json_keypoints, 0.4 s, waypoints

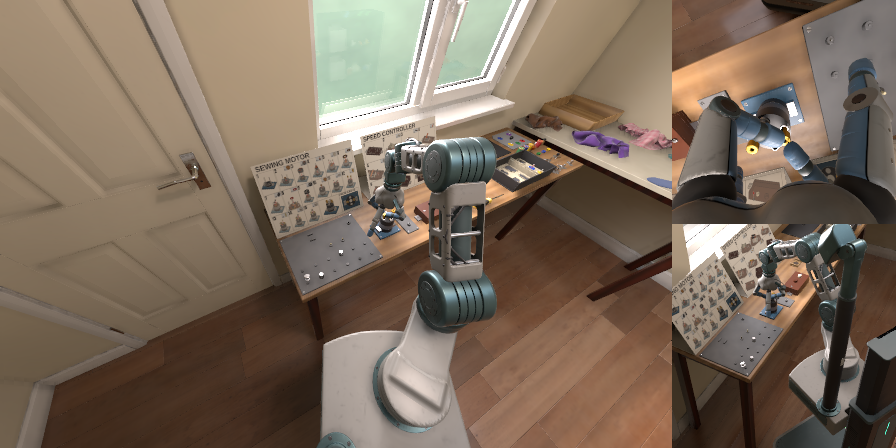R 610 -37 828, 0 0 -100, 61 79 0, 6, tips 0 -12 127, 108 0 151, 0 13 127, -107 0 151. Base. Head -1 50. Camera 17 162 1496, 64 -1 -77, -1 -100 0
{"arm": {"points": [609.9, -37.9, 948.2, 602.0, -47.7, 828.1, 617.9, -27.2, 828.2], "thumb": [0.0, -12.2, 127.5], "index": [108.0, 0.0, 150.5], "middle": [0.0, 12.7, 127.4], "ring": [-106.9, 0.0, 151.1]}, "base": [0.0, 0.0, 0.000], "head": [-0.011, 0.874]}

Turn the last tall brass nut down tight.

{"arm": {"points": [609.5, -37.6, 948.1, 599.9, -37.9, 828.0, 619.8, -36.9, 828.1], "thumb": [0.0, -7.1, 123.5], "index": [101.7, 0.0, 153.6], "middle": [0.0, 4.8, 120.5], "ring": [-100.5, 0.0, 154.0]}, "base": [0.2, 0.0, 0.000]}
